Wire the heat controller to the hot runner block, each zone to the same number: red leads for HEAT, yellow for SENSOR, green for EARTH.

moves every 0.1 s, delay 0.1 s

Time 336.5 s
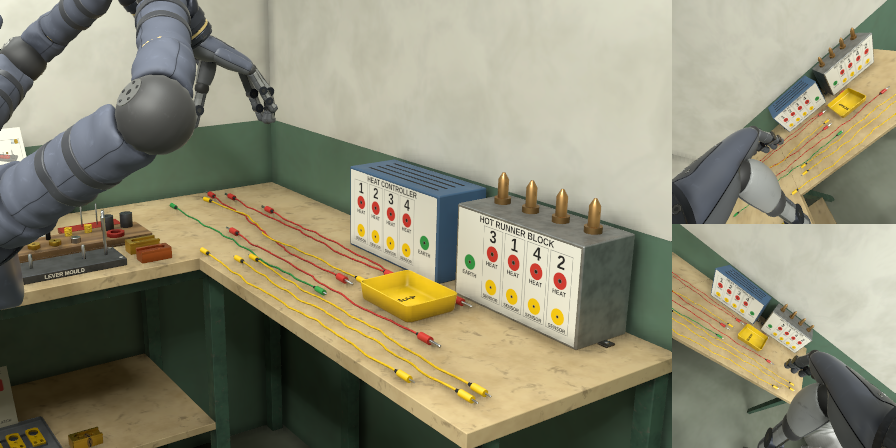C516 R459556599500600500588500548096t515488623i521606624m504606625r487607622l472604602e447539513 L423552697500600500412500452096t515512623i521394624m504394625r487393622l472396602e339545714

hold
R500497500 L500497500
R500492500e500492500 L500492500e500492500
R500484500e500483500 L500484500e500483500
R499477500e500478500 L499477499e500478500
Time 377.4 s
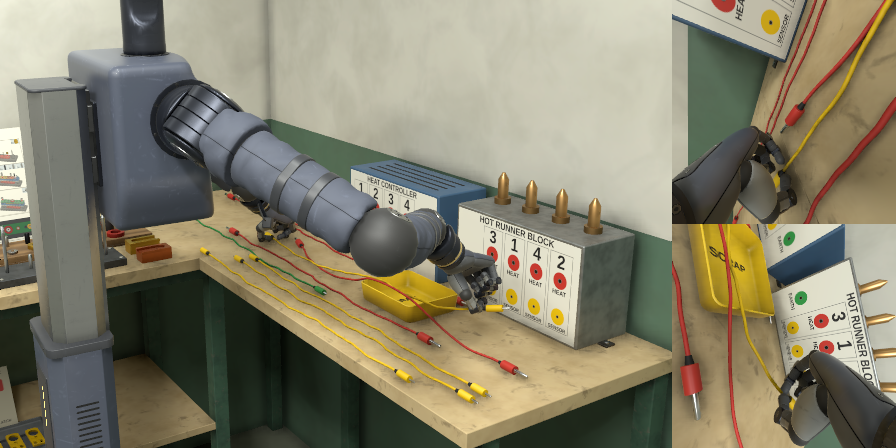C516 R568651628544587479542500591000t517538607i519552609m507544567r490541560l479540554e517588541 L461667783475585546412500452006t518468606i518438608m506457574r490460566l479461560e382583756

R500500500t501508496i502492495 Le491516492
Le491516491
Le491517490
Rt500509495i499491494m500500499r500501499l501501499 Le491519489
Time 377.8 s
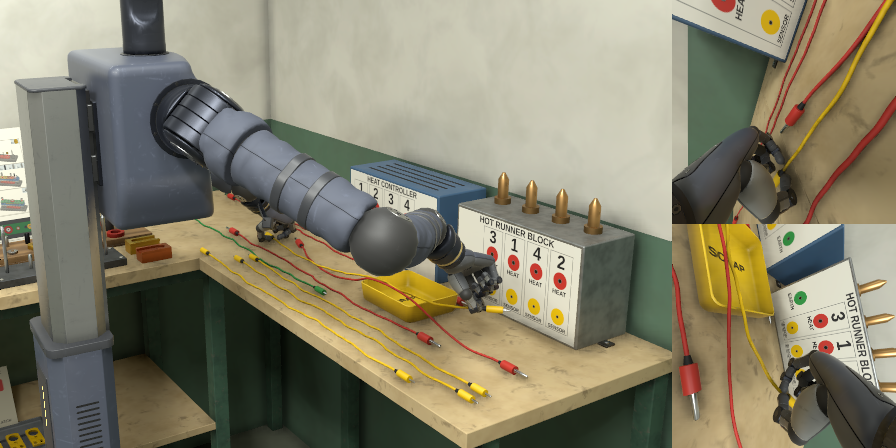C516 R568651628544587479542500591000t519538607i522552609m507544568r490541561l478540555e517588541 L461667784475585546412500452006t518468606i518438608m506457574r490460566l479461560e379588753

Rt500510495 Le492520488
Rt500511494i499490493m500500498 Le492521486
Ri502489493r500500499l500500499 Le493523484
Rt501512493i502488492 Le494524482
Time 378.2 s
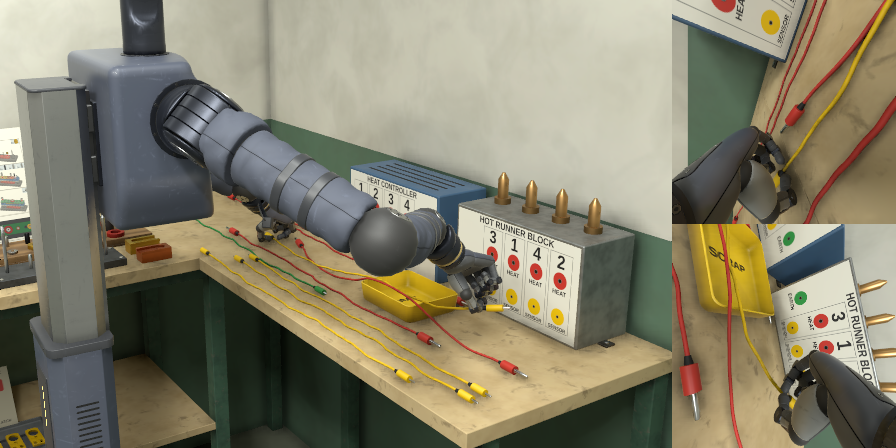C516 R568651628544587479542500591000t518538607i520552609m507544567r490542560l479541554e517589541 L461667784475585546412500452006t518468606i518438608m506457574r490460566l479461560e376597748

Rm500500499r500500498 Le495526480
Rt502513492i503487491l500501499 Le496528477
Rm500500498 L501500499500500500500e499529475
Rt502514491i503486490r500501499 Le501529473
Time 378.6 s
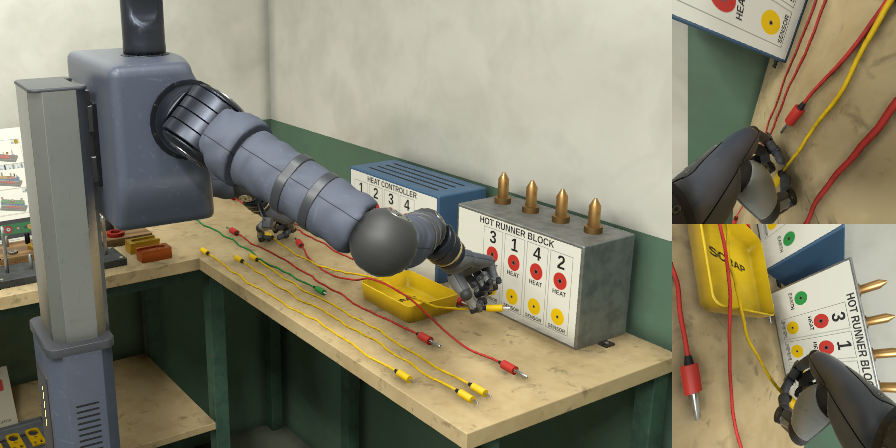C516 R568651628544587479542500591000t517538607i519552609m507544566r490542558l478541553e517589541 L461667784475585546412500452006t518468606i518438608m506457574r490460566l479461560e373608739

Rt502512493i503488492 L500500500e504529470
Rt501509495i502491494m499500500 Le506528468
Rt501505497i501494496m499500502r500499501l501499501 Le510527467
Ri501495497m500500503r500499503l501499502 Le513526466
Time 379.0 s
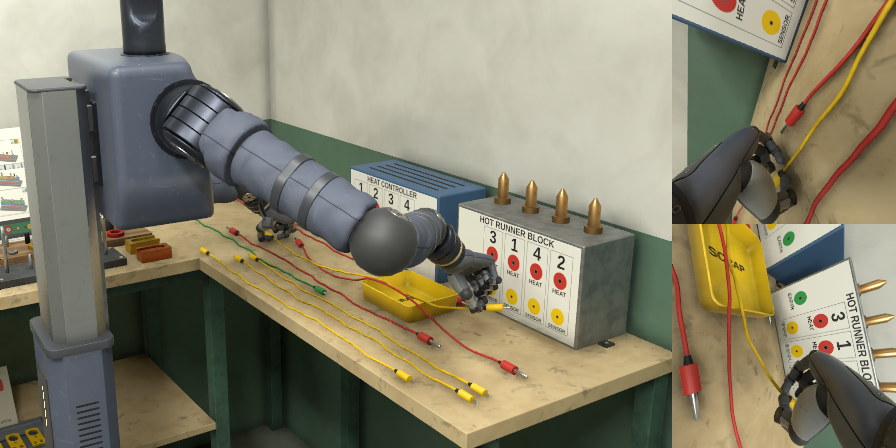C516 R568651628544587479542500591000t517538607i519552609m506544565r490543557l478541553e517588541 L461666783475586545412500452006t518468606i518438608m506457574r490460566l479461560e375620727

Rm500500504r500499503 Le515523468
L500500500e510514479
Rt501506497i502494496l500500501
hold
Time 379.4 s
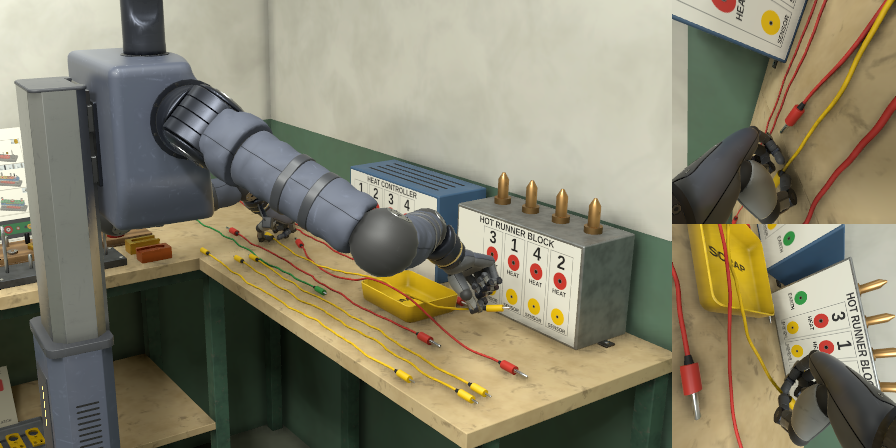C516 R568651628544587479542500591000t517538607i519552609m506544568r490541560l479540555e517589541 L461666783475585545412500452006t518468606i518438608m506457574r490460566l479461560e380629715

Rt501507496i501492495
Rt500508496m500500499
Ri500491494l500500499
Rt501509495i502491494r500500499
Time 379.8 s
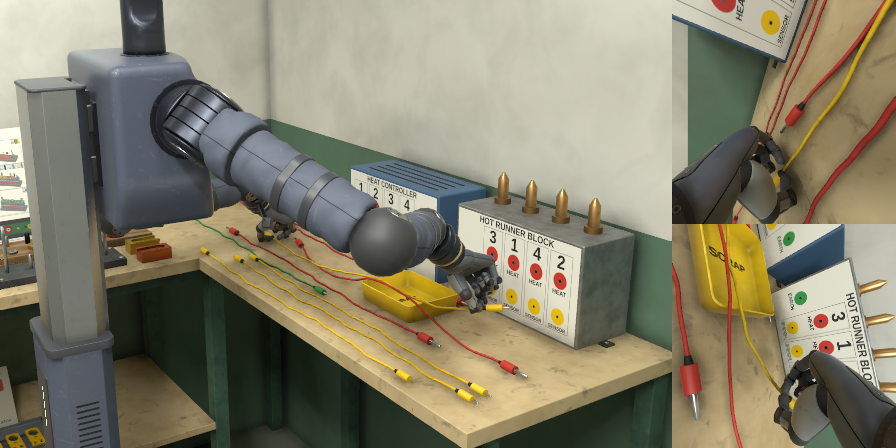C516 R568651628544587479542500591000t517538607i519552609m506544568r490541561l478540555e517589541 L461666783475585546412500452006t518468606i518438608m506457574r490460566l479461560e380629714

Rt501510495i501490494m500500499 Lt500497500i500503500
R501500499500499500500t500510494 Lt500495500i501505500
R503500498500498501500t501511494i502489493m500500499r500500499
R507499497500495502500t502512493m500500499l501501499 Li501505500
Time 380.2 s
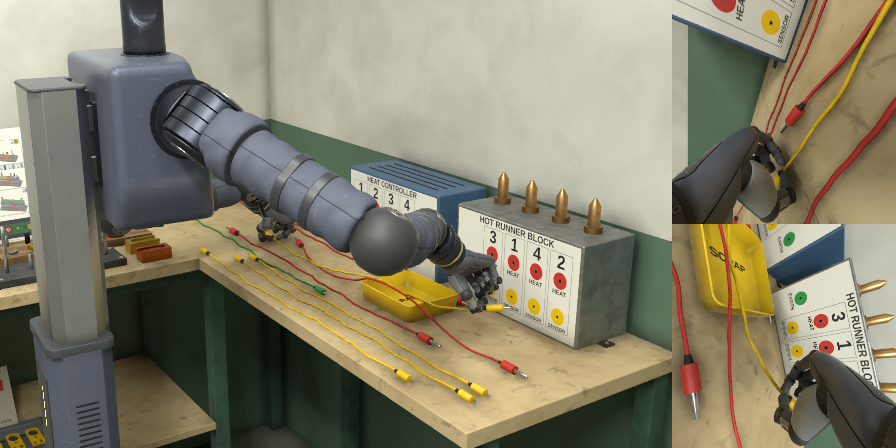C516 R568651628544587480541500591000t517538607i519552609m506544567r490541560l478540554e517588541 L461666784475585546412500452001t518465606i518441608m506457574r490460566l479461560e380629715

R510498498500493502500i503488492m500500498r500501499 Li500505500
R513496498500491503500t501510494i502490493 Lt500499500i500505500
R516495498500490504500t501507497i502493496m500499500 Lt500499498i500504498
R519493499500490503500t501505498i501495497m500500502r500499501l500499501 Lt502486490i503514490m500500498r500500498l500500498
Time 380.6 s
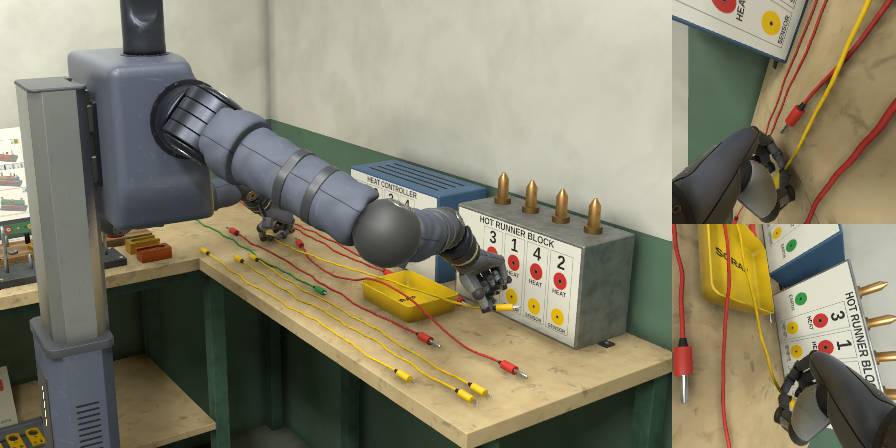C516 R573650627543589485531502595000t518538607i520552609m506544565r490542559l479541553e518585540 L461666783475585546412500452000t518464607i519445608m506457574r490460566l479461560e380629715

R520493500500489503500t500505497m500500503r500499502l500499502 L499500500t504475481i506522480m500500497r500500497l501500497
R519493499500489504500t500506497i500493496m500500503 L501495499500502500500t504471478i507525477m500500497r500500497
R518494497499489503500r499500502 L503491498500504500500i506525479m500500497r500500497l501499497
R514497495499489503500t500507496i501492495l500500501 L509486493500509500500t503475483m500500497r500500497
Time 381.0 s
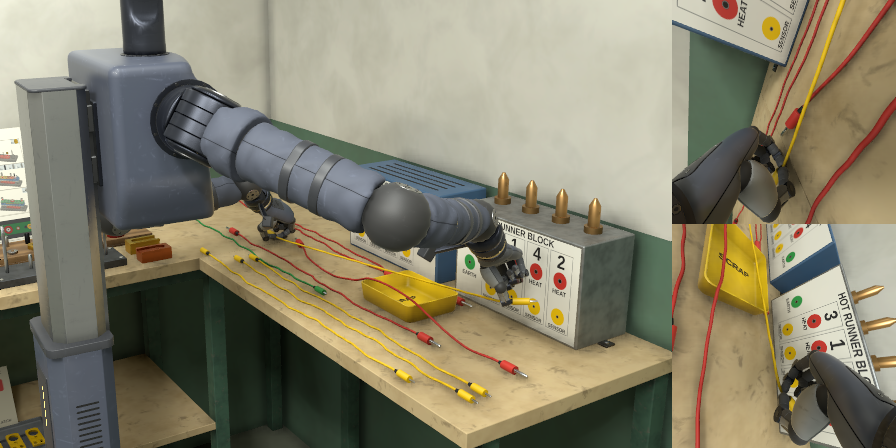C516 R580647628540591491515503599000t518539607i520553609m506544569r490541561l479540555e521580542 L462665782476586546411500454000t520460602i519446605m506457571r490460563l479461557e380629715

R511500493500489502500t500507496i500491495e504493503 L515482487500515501500m500500497r500500497l500500498
R506502492501489502500t500508495i500491494 L522480480499521501500m500500497r500500497l500500498
R503504493501489502500i500490494 L527481474498526500500t503475482i507527477m500500497l500500498
R500506493500488502500t500509495 L531484470497528500500m500500497r500499497l500499498
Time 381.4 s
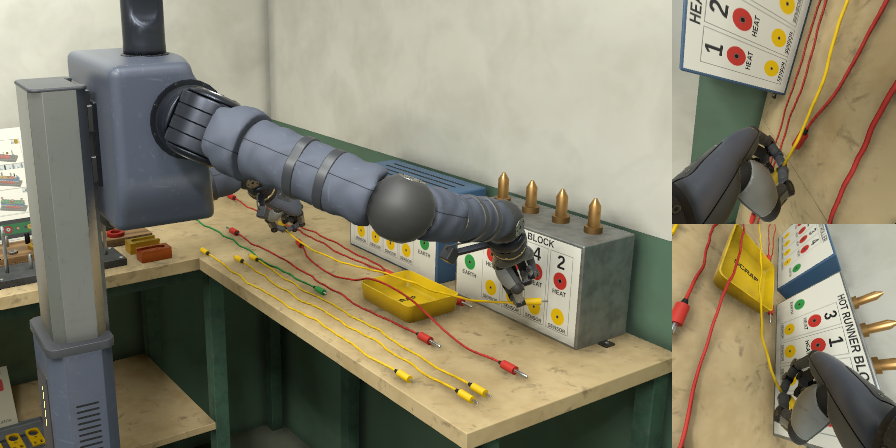C516 R584647626538592497499503600000t518539607i521553609m506544569r490541562l478540556e523577543 L470658776487586550403499476000t519459603i519445607m506457567r490460559l479460554e378626720

R500506493500488502500t500510494i500490493m500500499r500500499l501500499 L532486470497529500500
R501505493501489502500i499490493m500500498r500500498l501500498 L532489470497529500500m500499498l500499498
R501506493501489502500t500511493i500489492 L532492470497529500500i507528475m500499498r499499499
R501506493501488501500t501509495i502490494m500500498r500501498 L532495471497530500500
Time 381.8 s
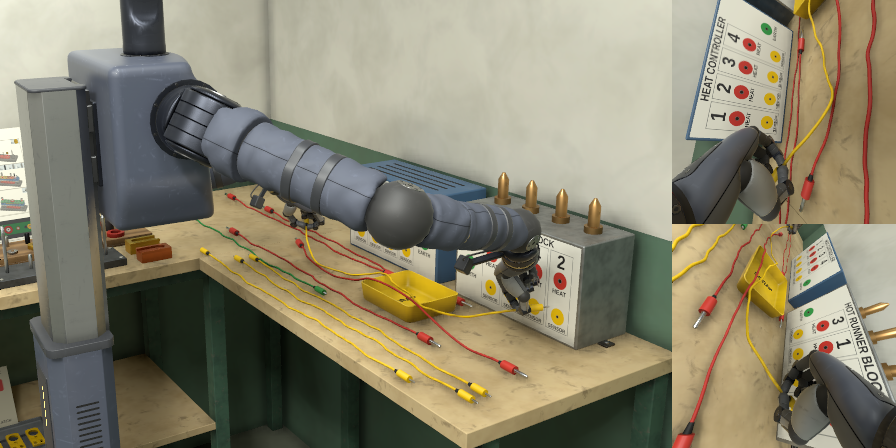C516 R585650623535594505480502598000t518539607i519552609m506544567r490541560l479540554e522581544 L486653761509588547403498524000t519458603i519445608m506456564r490459557l478459551e381618732

R501506494500488501500t501506497i502493496 L532497471498530500500e522491515
R502506495500489501500t500504498i501495497m500500501r500500501l500500501 L531500472498528500500m500499499r500498499l500499500e526495510
R503507496501489500500m500500502 L530503473497527500500e529497507
R505507496501490499500 L527505476497525500500
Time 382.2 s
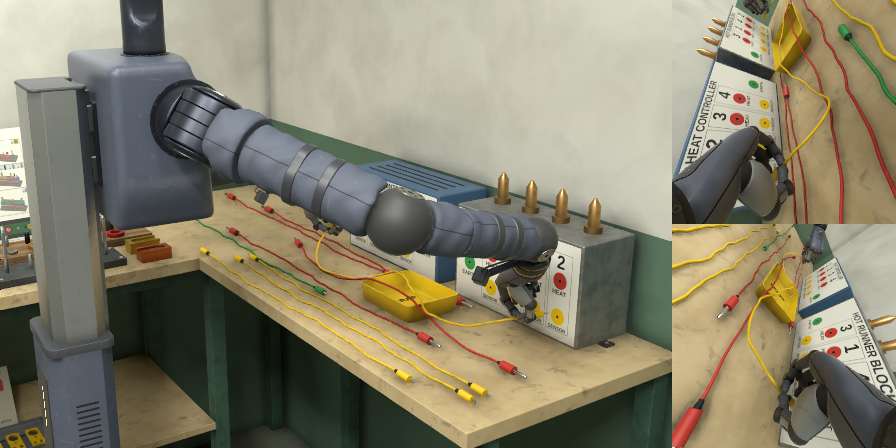C516 R585653621532594511465501594000t518538607i520552609m506544567r490542560l478540554e523583547 L498652751525589539418498557000t519458603i519445608m506455563r490458556l478458551e389615736

R505506497501491499500t500506497i501493496 L524506479498521500500
R504504498501492500500 L517506485499515500500
R502503499501494500500t501507496i502492495 L511505490499510499500t503477483i507528476
R501501499 L506503495499506500500t502479486i506526480
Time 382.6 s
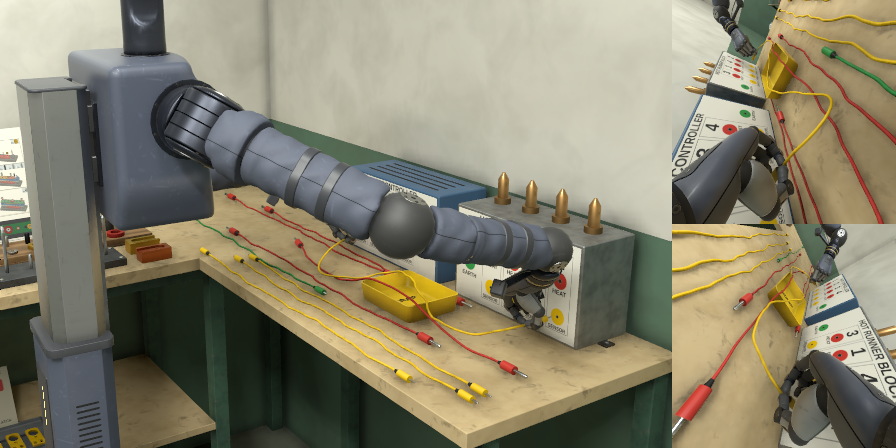C516 R587655620531594517453499588000t518538607i519552609m506544568r490541561l478540555e524586551 L508655742534590528437499578000t519458603i519445608m506455562r490457556l478458551e401615738

Rt500509495i501491494m500500499 Lt502483489i505523483m500500499r500499499l500499499
Rt500509495r500500499l501500499 Lt501486492i504520486m500499498r500499498l500499498
Rt500510495i499491494 Lt501489495i504516490l500500499
Rt500511494i499490493m500500499 Lm500500501r499500500
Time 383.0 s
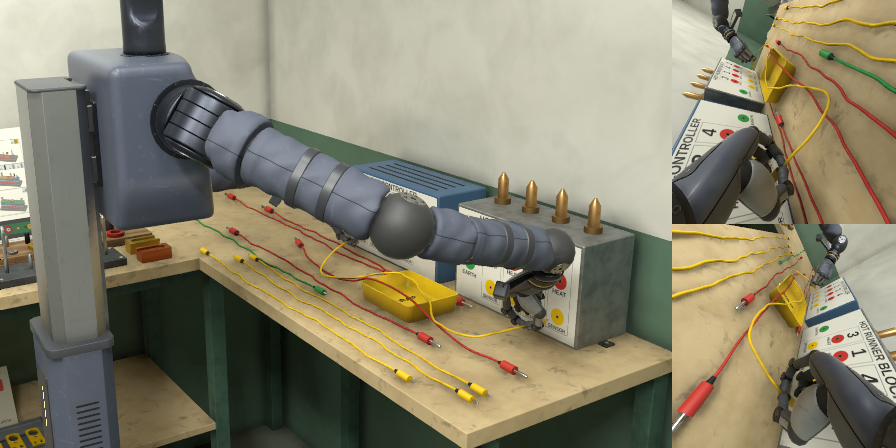C516 R587655620531593518452499588000t518538607i521552609m506544567r490541560l479540554e524586552 L509656741535590526440500580000t519459604i519445609m506454561r490456554l478457550e403615737

Ri501489493r500500499
R500500500t501509495i502491494
Rt500506497i501494496
R502500501500499499500t500505498i501495497m500500501r500500501l500500501 L502501501499503501500
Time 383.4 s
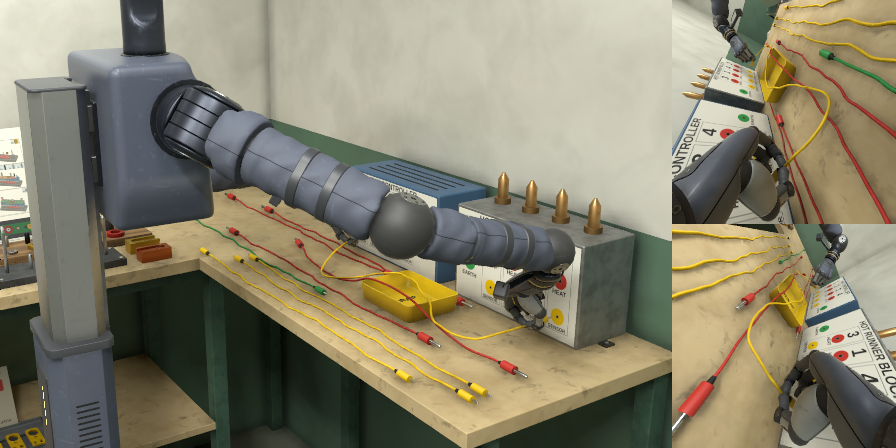C516 R587656620531593518452499588000t518538607i519552609m507544567r490541559l479540554e524586552 L509656741535590526440500580000t519460604i518445609m506454562r489456555l477458550e403615737

R504500502m500500502r500500502 L504502503498506503500
R506500503 L508504506497510505500
R508501504500499499500 L511504508497512507500
R508501505 L511503507497510506500
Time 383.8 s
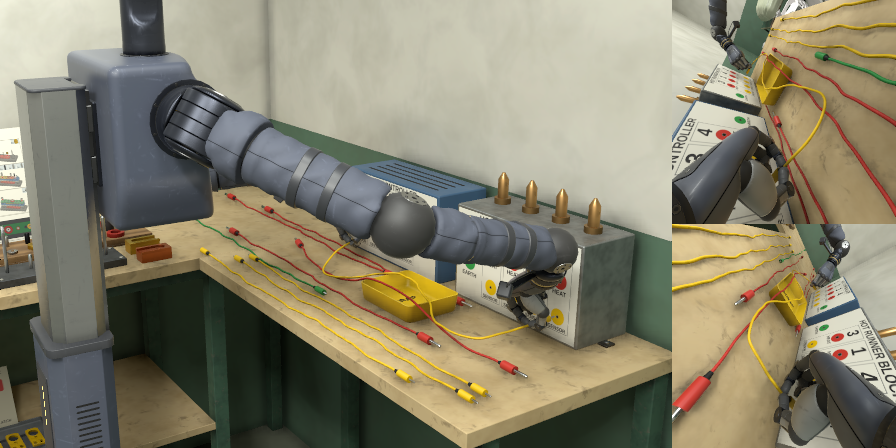C516 R589656621532593518451500587000t518538607i519552609m507544568r490541561l478540555e524587554 L511657743532593520449499586000t519460604i518445609m506454562r489456555l477458550e408613738

R507500505 L510501506498506503500
R506499504m500500502r500500501l500500501 L508499505500503501500
R505499503 L506497504
R506498504 L505497503
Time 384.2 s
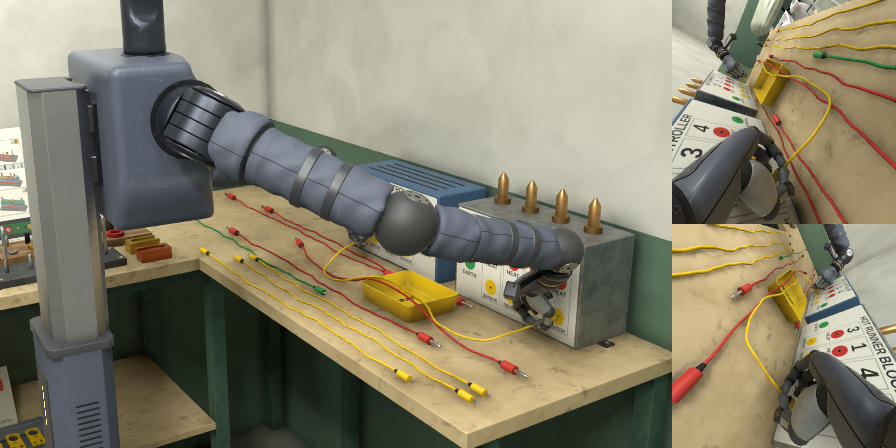C516 R592656622532593518451500587000t518538607i519552609m507543569r490541562l478540556e526587559 L515657745530594515457499590000t519460604i519445609m506454562r489456555l477458550e418610738

R507498505 L504498503
R507499504r500499501l501500501 L504500503t501484491i505519486r500500501l501500501
Lt501482488i505522483
Lt502479485i506524480
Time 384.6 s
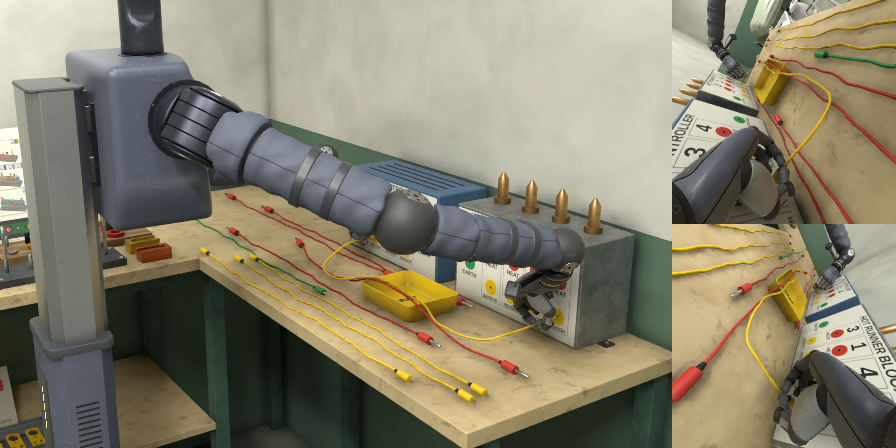C516 R592656622532593518450500587000t518538607i519553609m507543570r490541563l479540556e526587560 L516657746530594515457499590000t519460605i519445609m506454562r489456555l478458550e420610738

Rm500500501 Lt503476483i507526477
Lt503474480i507527474
Li507528473
Lt503474480
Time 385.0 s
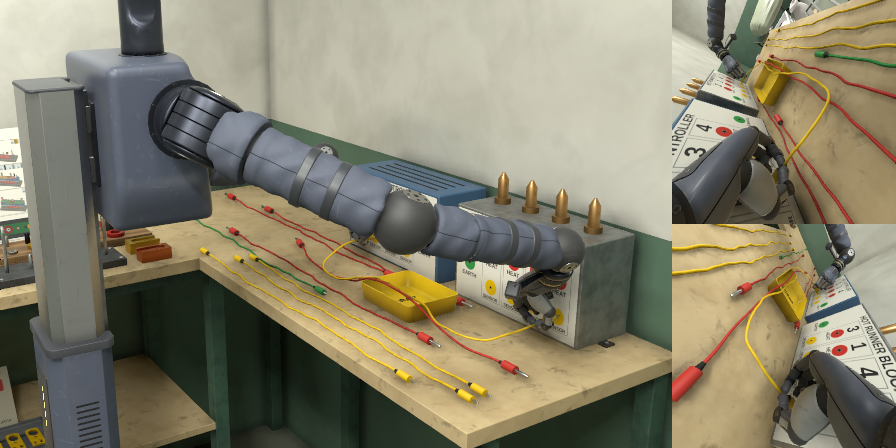C516 R592656623532593518450500587000t519538607i519553609m507543571r490540563l479540557e526587560 L516657746530594515457499590000t519459603i519445608m506454562r489456556l478458551e420610738

hold
hold
R504498503
R503499502t499506497i501493496
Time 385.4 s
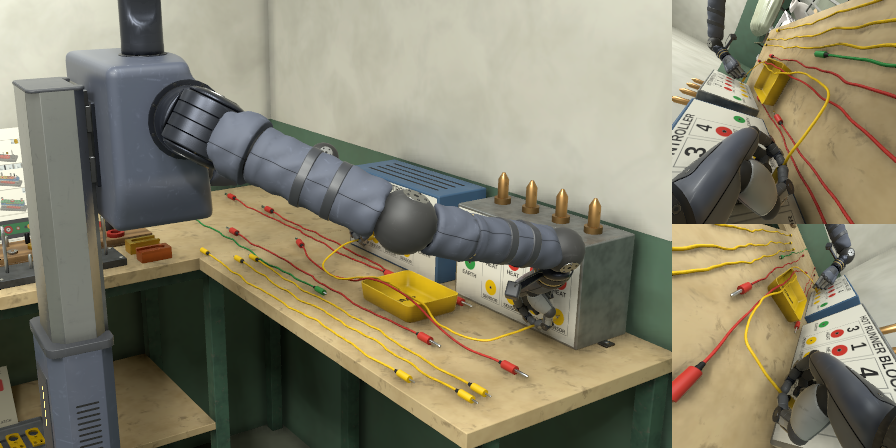C516 R592656623532593518450500587000t519538607i519553609m507543571r490540563l479540557e526587560 L516657746530594515457499590000t519458603i519444608m506454562r489456556l478458551e420610738

R500499500500500500500
R497499498t500507496i502492495m500500499
R494498496
R491497494t500509495i502491494r500500499l500500499
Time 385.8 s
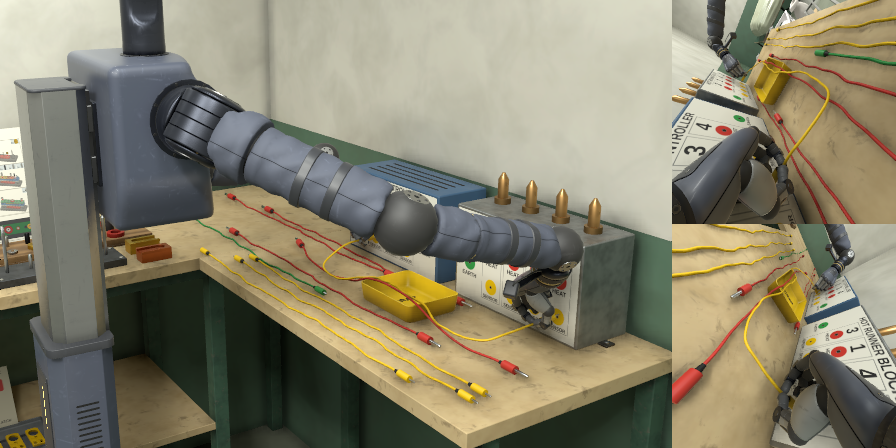C516 R591656622532593518450501587000t519538607i520552609m507543570r490540563l479540557e526587558 L516657746530594515456499590000t519458603i519444608m506454562r489456556l478458551e420610739

R491494494t499507496i500492495
R493492495t499505497i500494496m500500499r500501498e498492487
R495493497t499505498i501495497r500501499 Lt503477482i507529475
R498495499 Lt502481486i506526479m500500499r500500499l500500499
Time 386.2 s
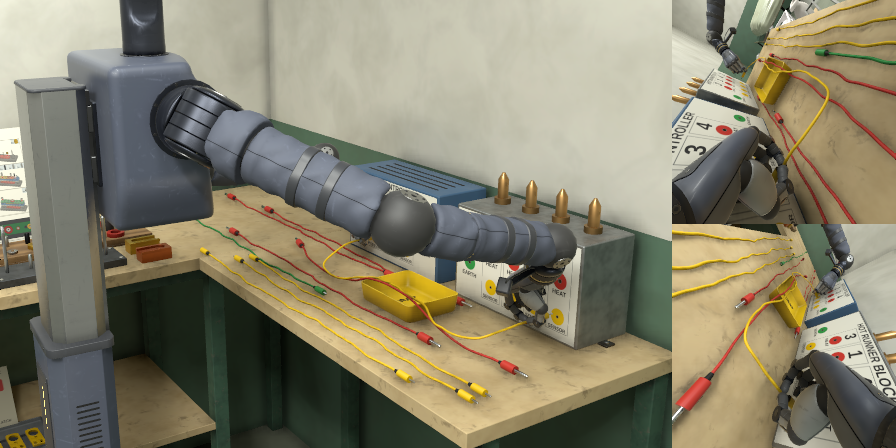C516 R588653620533593518450501587000t519538606i520552609m507543570r490541562l479540556e524585552 L516657746530594515456499590000t519458603i519444608m506454562r489456556l478458551e420610739

R499498500i500494496 Lt502484490i505523484
Lt502482487i506525481
Lt503479485i507527478m500500501l501500500
R500500500 Lt503476482i507528475
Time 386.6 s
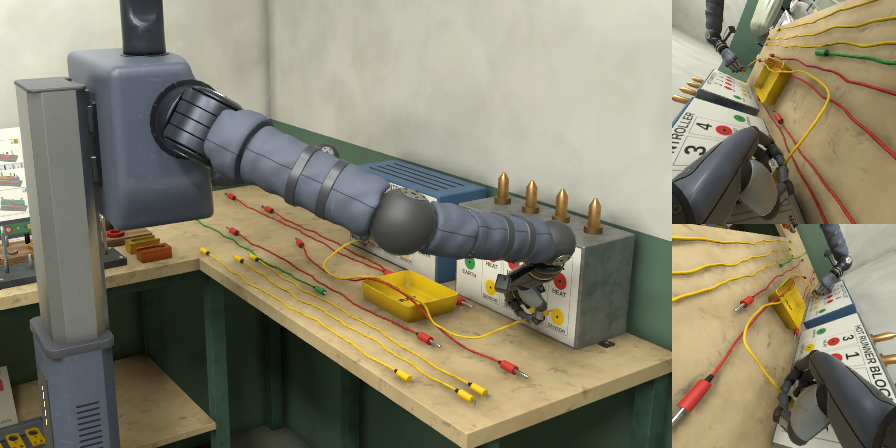C516 R587652620532593518450500587000t519538607i519553609m507543569r490541561l479540556e524584551 L516657746530594515456499590000t519458603i519445609m506454561r490457555l478458550e420610738

Rt499507497i501493496 Lt504475480i508529473
Rt500507496i502492495l500500499 Ll500500501
hold
R501502501500499501500t500508495i502491494m500501499r500500499
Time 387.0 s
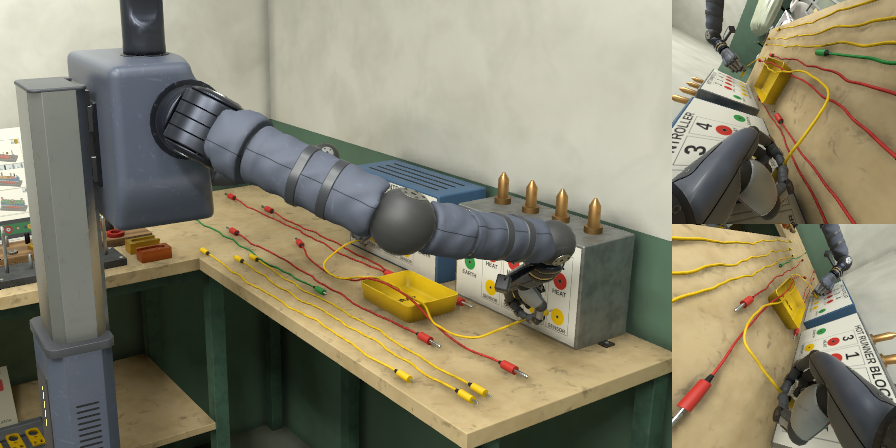C516 R587652620532593518450500587000t519538607i520552609m507543569r490541561l478540555e524584551 L516657746530594515456499590000t519458603i519444608m506454562r490457555l478458550e420610738

R503505502499497501500t498507496i499492495
R505508504498495502500t499508496m500500499 Lt503477483i507529476
R507509506498494502500t499505497i501494496 Lt502480486i506526479l501500500
R508508506499495502500t499505498i501495497m500500501 Lt503479485i507527478
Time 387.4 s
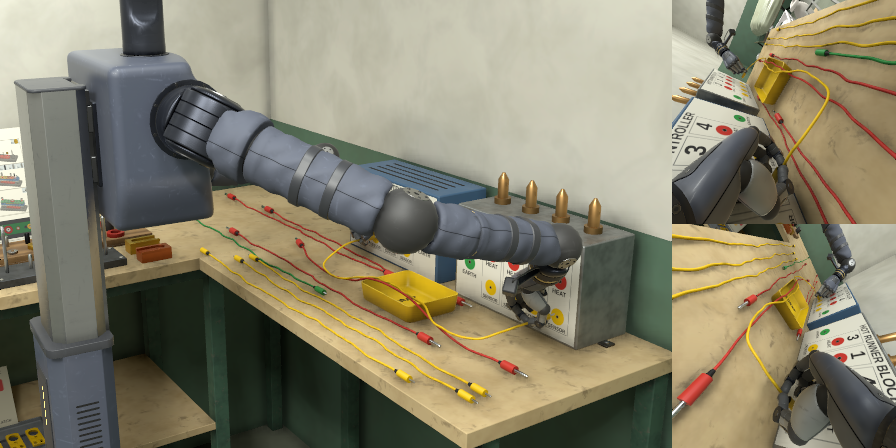C516 R589655621529594518446501584000t519538607i519552609m507544568r490541561l478540555e525585555 L516657746530594516456499590000t519458603i519444608m506454562r490457555l478458551e420610739

R507505506499497501500r500500501l501500501 Lt503477482i507529475
R507501505499498501500 Lt503476481i507529474
R507498504
R505498503500500500500t499506497i501494496
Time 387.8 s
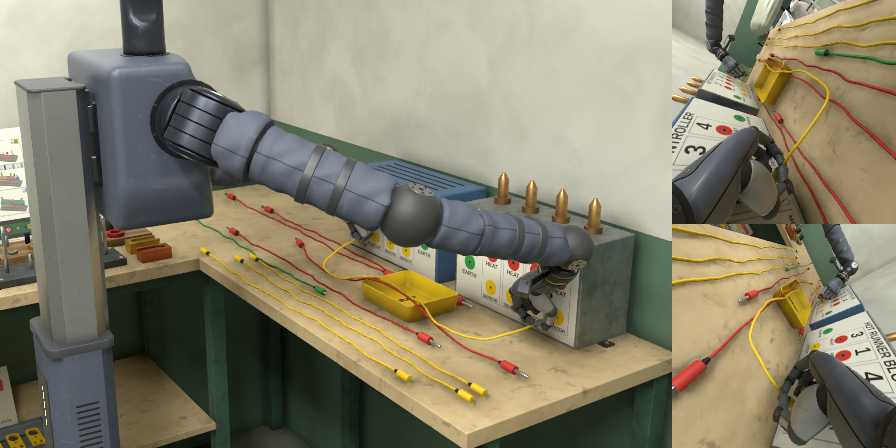C516 R592656623526595518442500581000t519538607i519553609m507544569r490541561l479540556e528586566 L516657746530594516456499590000t519458603i519444608m506454562r490456555l478458551e420610739

R504499503
R503499502t500507496i502492495
Rt500508496 Lt503477482i507529475
Ri502491494 Lt502480486i506526479m500500499
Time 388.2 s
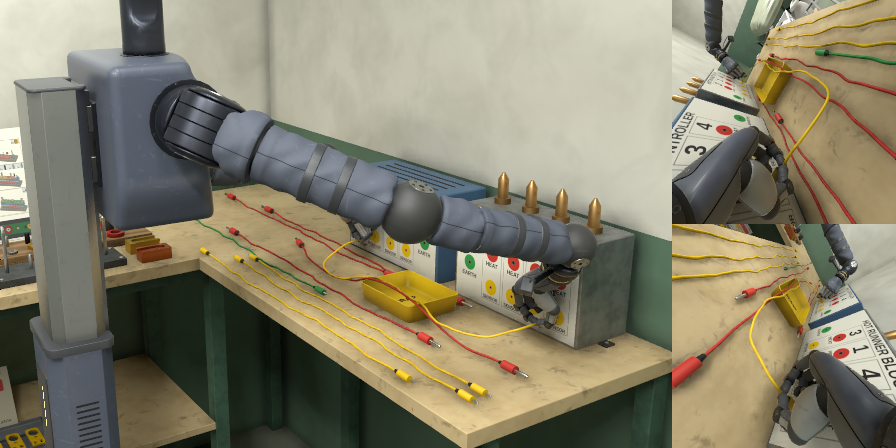C516 R593656624527595518442500581000t519538607i520552609m507544569r490541562l479540556e529586569 L516657746530594515456499590000t519458603i519444608m506454562r490457555l478458551e420610739

Rt498506497i499494496 Lt502479485i506527478
Rt499505498i500495497 Lt503477482i507529475m500501500
Lt503476481i507529474
R502500501m499500501r500500501 Lt503477482i507529475
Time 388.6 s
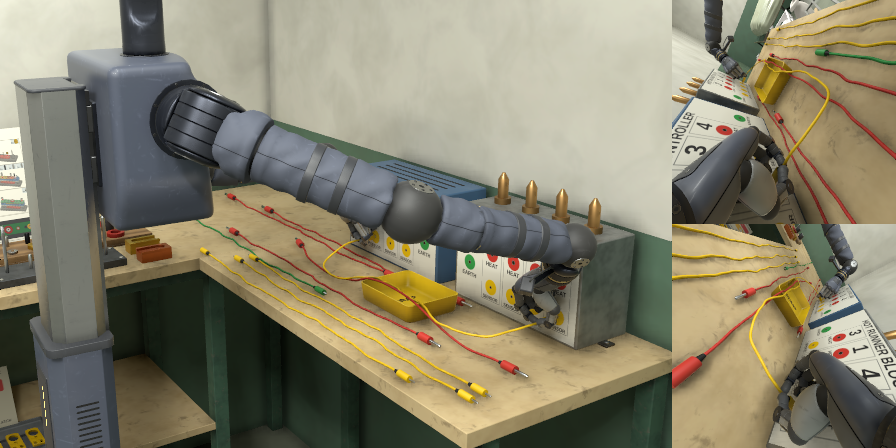C516 R593656624527595518442501581000t519538607i519553609m507544569r490541562l479540556e529586569 L516657746530594516456499590000t519458603i519444608m506455562r490457555l478458551e420610739

R504500502501500498500i501494496l500500501 L503500502501500499500t503476481i507530473
R506499504502500496500t499505497 L506500504502500497500
R509500506503500495500t499506497i501493496 L510500507503500495500t503478484i507528477
R513500508504500494500i501493495 L513500509504499494500t503476481i507530473
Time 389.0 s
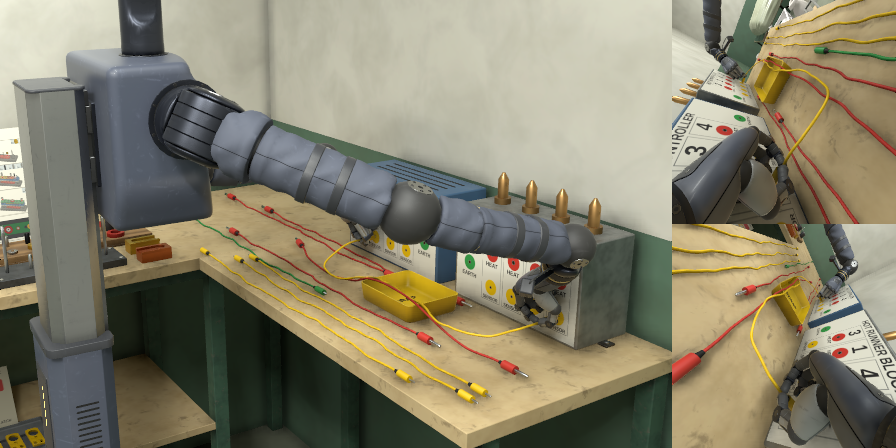C516 R594656624530593520442501581000t519538607i519553609m506544570r490541563l479540557e528586569 L517657746532593517457498590000t520458603i519444608m506455562r490457555l478458551e420610738

R514501510504501495500t499507496i501492495 L515501510503499494500
R513501509503501496500t499508496 L514501510502499495500
R510500507502500497500i502490494 L511500508501499497500t502476482i507529474
R506500505 L508499505
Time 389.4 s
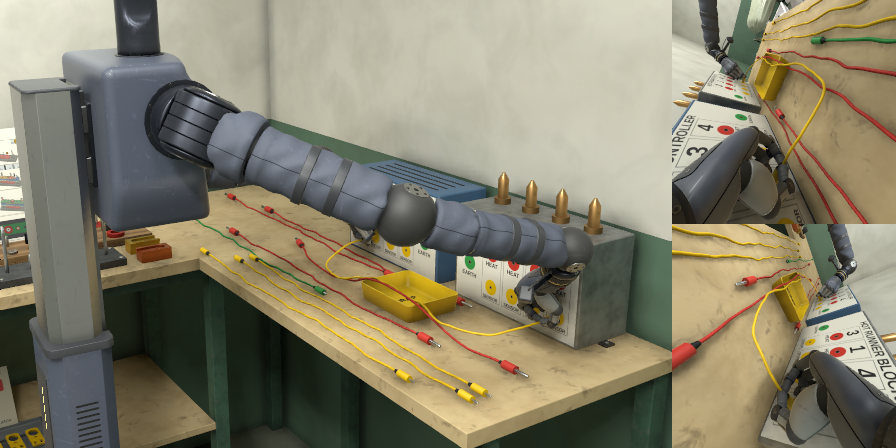C516 R596656625536590524442501581000t522539605i519554609m506544570r490541563l479540557e528588569 L518657748539590522457497590000t520455600i519446608m506455562r490456555l478458550e419611738

R503499502t497509496i503488493r500500499l500500499 L506497500t503480487
R500498500 L503493495t503482491i507525473
R500499500t497510495i503487492m500500499 L503493495
Lt503482491
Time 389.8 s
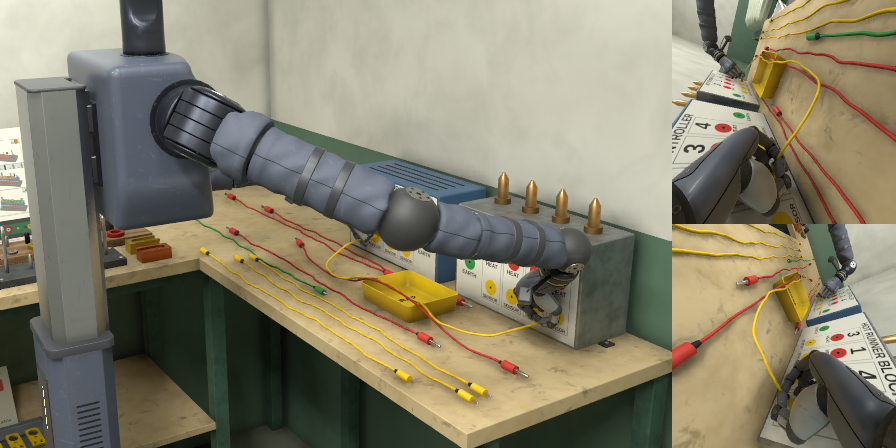C516 R595656625536590524442502581000t522539606i519554610m506544570r490541562l478540556e527588565 L518658749539589522456497590000t519451597i519451608m506455562r490456555l478458550e417612738

Rt497511494i503486491 Li507526472
hold
R501500499500500500500t498513493i504485490r499500499 L501499499500500500500t504482490
Li508526471
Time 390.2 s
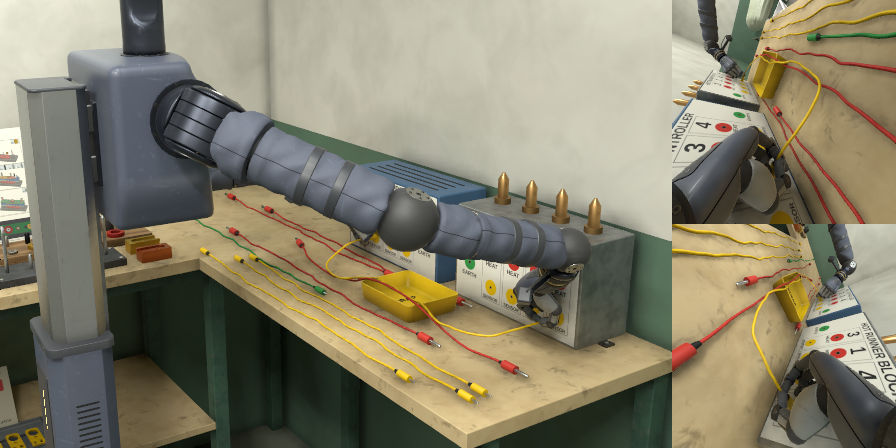C516 R595656625536590524442502581000t522539606i519554610m506544569r490541562l478540556e527588565 L517658749539589522456497590000t519450598i519450609m506455562r490456555l478458550e417611738

Rt498514492i504484488m500500499l500500499 L501499497i507526471
R500500499 Lt503485492
L500500499500500500500
Rt498515491i504483487
hold
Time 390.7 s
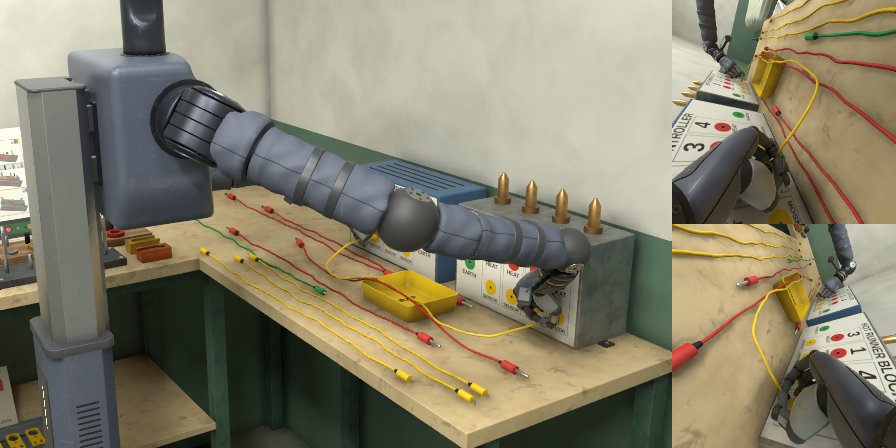C516 R595656625536590524442502582000t521539606i519554610m506544568r490541561l478540555e527588564 L517658750540589522457497590000t519447596i520452608m506455562r490456555l478458550e416612738

Rt499516490i505482486m500500499r500501499
R500500500 L500500500500500500500
Rt499517489i505481485l501501499
hold
Rt499518488i505480484r500500499
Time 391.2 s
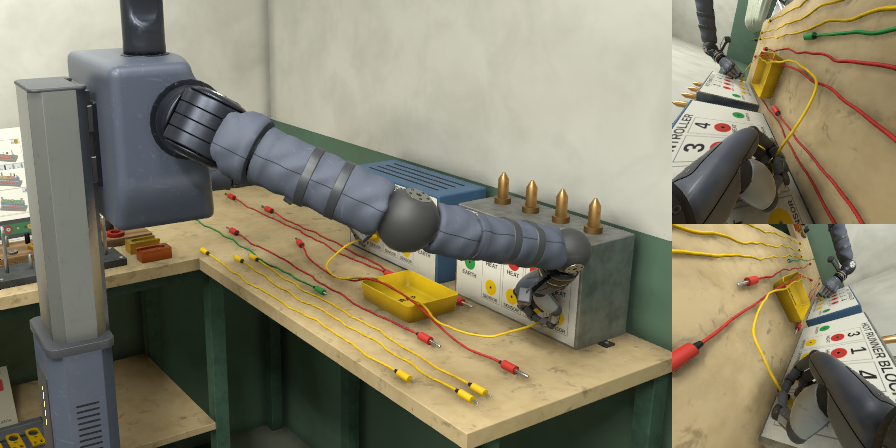C516 R595656625536590524442502582000t521540606i519554610m506544567r490542560l478540555e527588564 L517658750540589522457497590000t519447596i520452608m506455562r490456555l478458550e416612738

hold
R500499500t499516489i505482485 L501498497t503488495i506523476m500500501r500501501l501501501
Rt497507495i502492492m500500502r500500502l500500502 L504494493499499501500t501501503i503510488m500500504r500500503l500500503
R500498501501500500500t497496500i500504497m500500505l500500503 L505492491498499501500t499516509i499492498m500501509r500502505l501502506
Rt496491502i499509498r500497504l501498505 Lt498521510i498485499m500501507r500502506l500502505
